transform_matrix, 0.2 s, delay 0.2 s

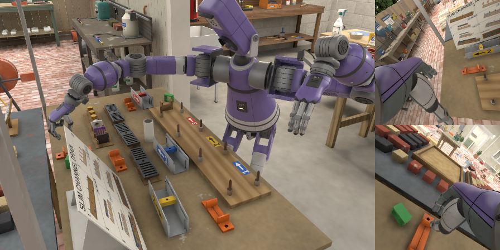R 633 -548 107, 0 0 -100, 81 -58 0, 20, tips 15 29 124, 24 65 125, 6 64 125, -10 40 66. L 480 324 319, 0 0 -100, -99 17 0, 96, tips 15 12 123, 21 -106 124, 4 -106 125, -13 -107 122. Base. Camera 1324 423 728, -77 -43 -47, -49 87 0
right matrix: 0.582 0.813 0.003 0.633 0.813 -0.582 0.005 -0.548 0.005 -0.001 -1.000 0.107; gripper: 0.020; thumb: 0.015 0.029 0.124; index: 0.024 0.065 0.125; middle: 0.006 0.064 0.125; ring: -0.010 0.040 0.066
left matrix: -0.169 -0.986 0.001 0.480 -0.986 0.169 0.003 0.324 -0.003 -0.001 -1.000 0.319; gripper: 0.096; thumb: 0.015 0.012 0.123; index: 0.021 -0.106 0.124; middle: 0.004 -0.106 0.125; ring: -0.013 -0.107 0.122
base: 0.000 0.000 0.000

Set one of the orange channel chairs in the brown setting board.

right matrix: 0.583 0.812 0.004 0.636 0.812 -0.583 -0.001 -0.565 0.002 0.004 -1.000 0.094; thumb: 0.015 0.030 0.124
left matrix: -0.169 -0.986 0.000 0.480 -0.986 0.169 0.003 0.325 -0.003 0.000 -1.000 0.318
